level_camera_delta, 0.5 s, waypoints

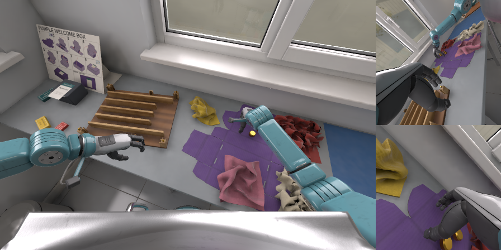R 263 611 414, 0 100 1, 32 0 95, 63, tips 15 6 125, 21 84 125, 4 84 125. L -191 490 211, 18 98 10, -85 21 -49, 45, tips 15 -17 124, 21 -77 125, 5 -77 125. Base. Head 0 56. Camera 1426, 0 83 56, 100 0 0

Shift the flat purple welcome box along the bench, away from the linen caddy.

R494493458499503500497t500503500i500501500m500501500 L500500500t500500500i500499501 B500500500
